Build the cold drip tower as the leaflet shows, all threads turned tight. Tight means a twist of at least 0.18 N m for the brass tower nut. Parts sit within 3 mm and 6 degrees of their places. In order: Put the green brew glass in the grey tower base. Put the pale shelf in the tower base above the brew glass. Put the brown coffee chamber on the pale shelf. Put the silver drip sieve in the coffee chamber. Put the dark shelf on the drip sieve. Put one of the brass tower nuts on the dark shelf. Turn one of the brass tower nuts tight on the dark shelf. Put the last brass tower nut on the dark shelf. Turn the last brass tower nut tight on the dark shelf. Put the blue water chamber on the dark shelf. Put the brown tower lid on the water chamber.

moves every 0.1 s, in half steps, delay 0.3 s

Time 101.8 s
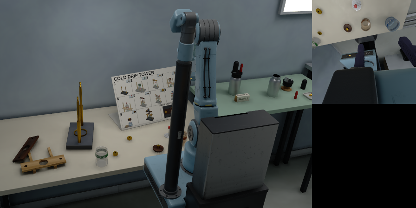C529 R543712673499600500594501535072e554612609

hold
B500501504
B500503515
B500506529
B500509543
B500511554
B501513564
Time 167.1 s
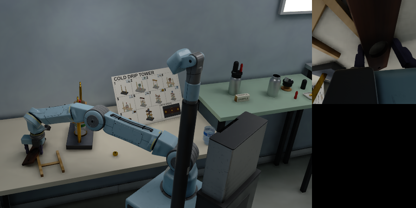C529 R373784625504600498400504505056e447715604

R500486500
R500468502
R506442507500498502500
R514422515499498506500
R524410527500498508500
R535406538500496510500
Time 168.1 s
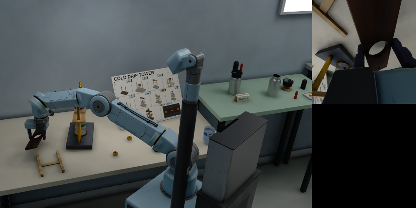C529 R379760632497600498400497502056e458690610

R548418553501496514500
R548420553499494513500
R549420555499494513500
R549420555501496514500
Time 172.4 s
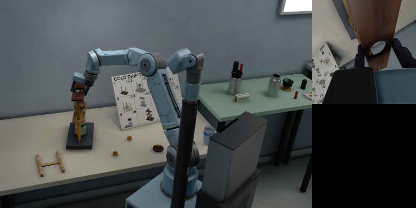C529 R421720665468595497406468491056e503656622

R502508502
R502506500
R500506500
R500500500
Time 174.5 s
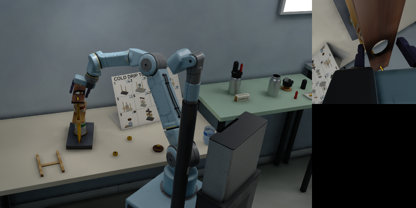C529 R422723665468595496406468491067e504656623

R504490499
R508476500
R513466501
R513460501
R505450497498504498500
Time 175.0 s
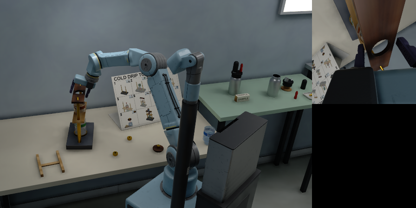C529 R422722665468595496406468491067e504655623

R498442492497508497500
R486444474495518495500
R474450454492528491466
R461470433491538488500
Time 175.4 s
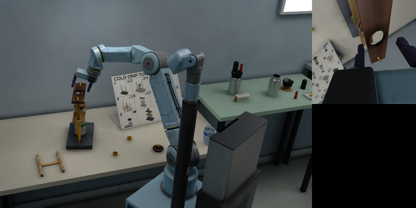C529 R424711665469595496405468493067e506653619

R452496418489546486500
R448516409489550486500
R448530409491550488500
R449540413493548487500
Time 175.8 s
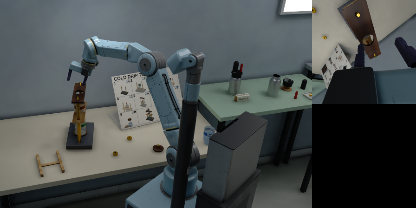C529 R418703653475597497405476517054e499651611

R451544414495546487500
R452554418496544489500
R454560420496544489500
R460568429496540489500
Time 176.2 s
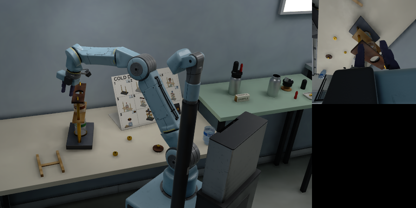C529 R407710634484599498416488552033e488653602

R463576432498538490500
R467586442500534492500
R471594449501530494500
R477600458499524494500
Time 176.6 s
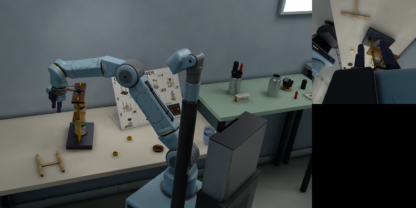C529 R398722619492600499433496574033e480657597

R483600469499520496500
R487604478502516498500
R492606483502510498500
R496596491500506498500
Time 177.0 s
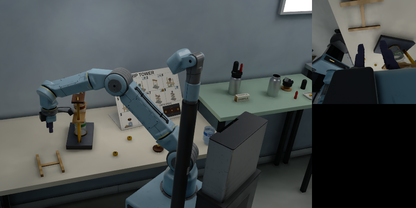C529 R392742607498600499452499588033e469665592

R500582498500504498500
R500558500500502500500
R500540498
R500522500500502500500
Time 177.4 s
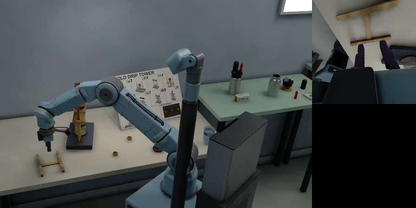C529 R390767603500600500460500592033e459677592

R500510500
R500502500
hold
hold
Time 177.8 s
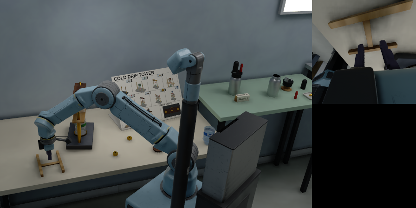C529 R390775603500600500461500592033e458679592

R500508500
R500518498
R502532498
R502538498
R500534500500500502500
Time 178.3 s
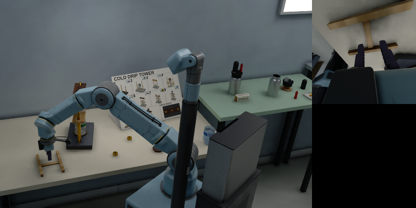C529 R390775603500600500462500592033e457680592

R498528502
R497518507
R496508509
hold
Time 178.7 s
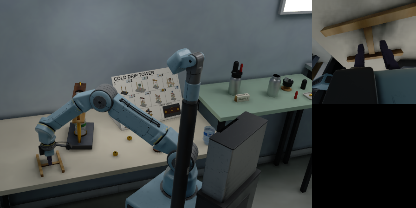C529 R390783603500600500462500592033e455684593

hold
R500500500500500500466
hold
hold
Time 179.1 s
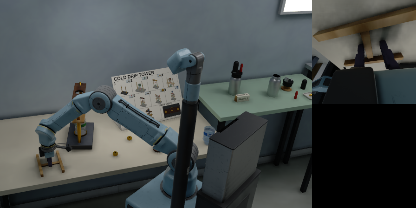C529 R389785604499600500462500592033e454685594

hold
hold
hold
hold
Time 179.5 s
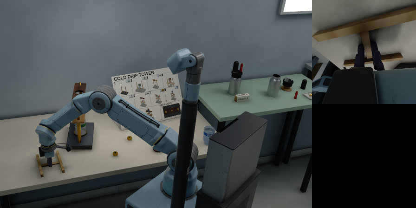C529 R389785604499600500462500592015e454685594

hold
R493500504500498500500
R484500510
R472500514500496500500
R467500517502496500500
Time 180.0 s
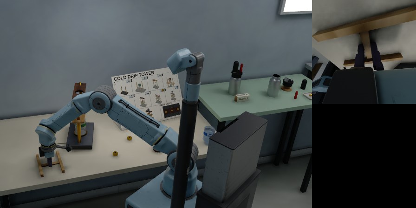C529 R389785604499600500461500592015e454686594

R465500518502496500500
R469500517500496500500
R476500513500496500500
R486500509500498500519
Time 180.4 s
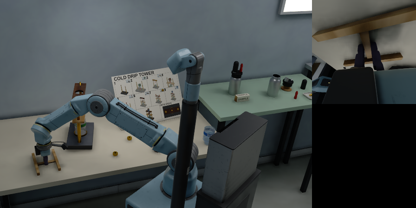C529 R382785608500600500459499591015e451692595

R493500504
hold
hold
hold
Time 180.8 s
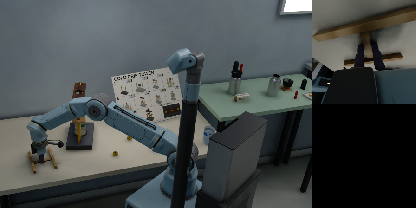C529 R379785610500600500457500590021e450696596

R503496495
R504494491
R502496491
hold
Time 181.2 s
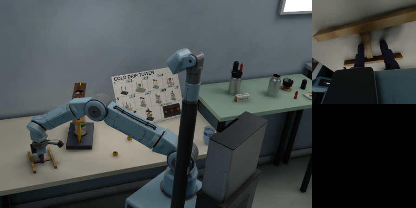C529 R379785609500600500457500590034e450696596

hold
hold
R500486500
R502474500
R508462498
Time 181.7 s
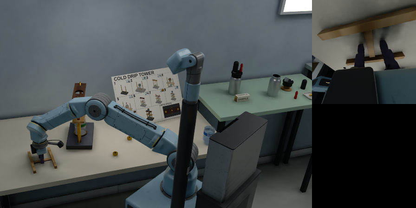C529 R379784608500600500457500590034e450695595

R518458498500500500508
R545460492500502500500
R575470488
R595478484500502500500
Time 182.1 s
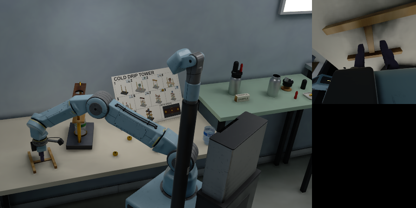C529 R380778608500600500457500590034e453689595

R603486482500504500500
R605492484
R607494491500502498500
R607496502498504498500
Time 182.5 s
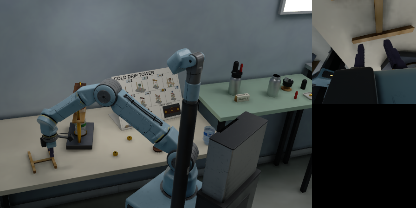C529 R395772606499600501458499591042e461675594

R606496510
R605496520500502500500
R603496531500502500500
R597496543500504498500
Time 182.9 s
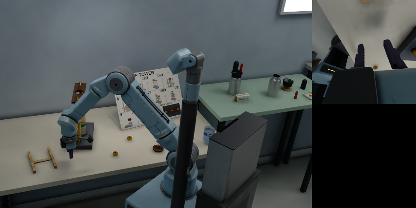C529 R418771604499600500461500592042e473661594

R593496550500504498500
R591498554
R586502555500502500500
R574510550
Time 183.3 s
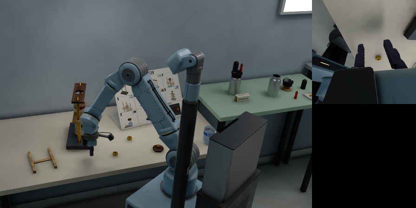C529 R440770611499600500463500593042e486653598

R562516540500502498500
R543522528500502498500
R524522515500502500500
R510516506
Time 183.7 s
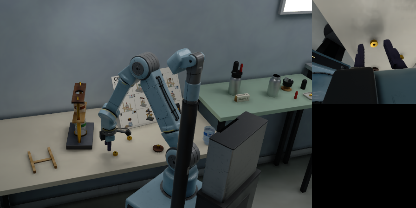C529 R460771624499600500464500593042e497650606

R503508503
hold
R500500500
hold
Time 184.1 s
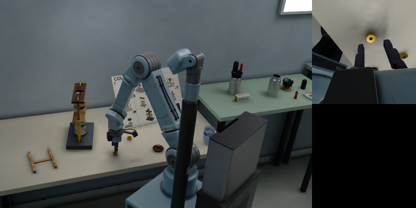C529 R465775627500600500466500594042e497651609

hold
hold
R502510498
R503522497
R504532499
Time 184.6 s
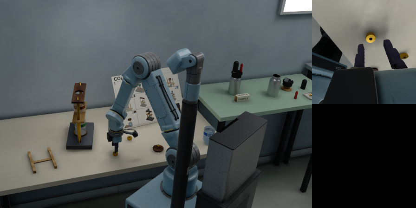C529 R465775627500600500466500594042e497651609

R502536502
R499530504
R497516507
R497506505
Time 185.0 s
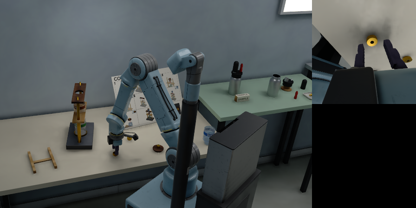C529 R466781627500600500466500594042e494654611

R498502502
hold
R500500500500500500460
R500500500500500500460
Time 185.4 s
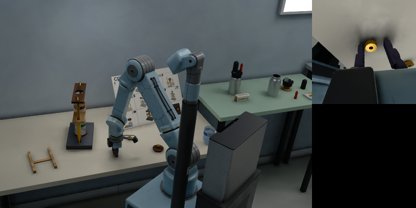C529 R465784628500600500466500594042e491657613

R500500500500500500460
R500500500500500500466
hold
hold
hold
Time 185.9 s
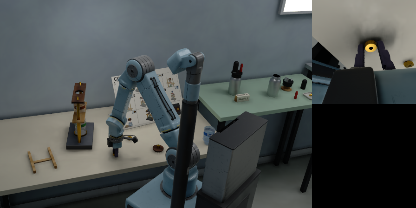C529 R465784628500600500466500594025e491657613

hold
R500486500
R500470500
R502446500
R500424500e547454461
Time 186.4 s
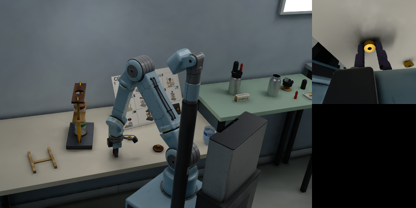C529 R465784628500600500466500594024e491657613

R498404500
R494400501
R491396504
R485396505
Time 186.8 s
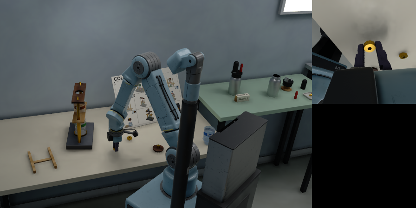C529 R465773628500600500466500594024e498650608

R477396507
R472400510
R462404512
R452408514
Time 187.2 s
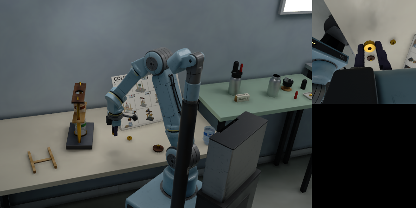C529 R463750628500600500466500594024e511640597

R442418517
R433424521
R423434525
R418442526
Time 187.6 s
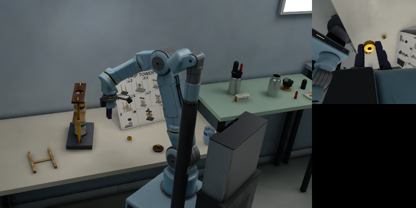C529 R454726631500600500465500594024e514638592

R412450527
R416458526
R423468525
R435478520
